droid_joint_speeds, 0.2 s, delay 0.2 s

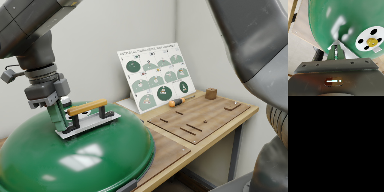R joints -51 43 78 -2 68 168, 439 348 154, -7 -15 -99, 89 -45 0, 7. Torso joints 439. Camera -78 359 410, 84 -40 -36, -44 -90 -2

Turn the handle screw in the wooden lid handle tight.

[-0.12, -0.10, 0.24, -0.27, -0.28, -1.67, 0.80, 0.000]
